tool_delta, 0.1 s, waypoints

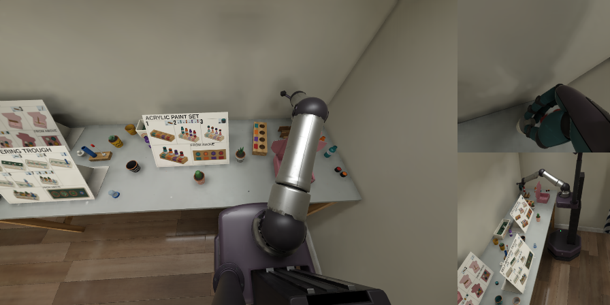R 437 707 757, 4 100 4, 72 -6 69, 7, tips 15 35 124, 25 55 126, 6 58 125, -10 42 56, -22 41 52. Base. Camera 1589, 0 84 54, 100 0 0

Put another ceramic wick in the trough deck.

R495497470500500501493t501514496i497492497m500493497r500500500l501499501 B500500500
